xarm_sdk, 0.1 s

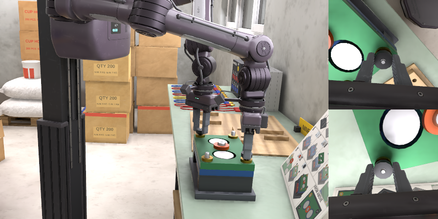R 617 -173 135, 0 0 -100, -15 99 0, 31. L 448 -20 135, 0 0 -100, -86 51 0, 29. Base. Camera 691 -1115 491, -31 92 -26, 94 33 3
right.set_servo_cartesian([617.3, -173.3, 135.2, -179.8, 0.1, -171.1])
right.set_gripper_position(239)
left.set_servo_cartesian([448.2, -20.2, 135.4, -179.9, 0.3, -120.6])
left.set_gripper_position(225)
base.move(0.0, 0.0, 0.0)

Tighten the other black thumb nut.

right.set_servo_cartesian([617.3, -173.6, 135.2, -179.8, 0.1, -198.6])
right.set_gripper_position(316)
left.set_servo_cartesian([448.6, -20.3, 135.7, -179.9, 0.3, -148.1])
left.set_gripper_position(318)
base.move(0.1, 0.0, 0.0)
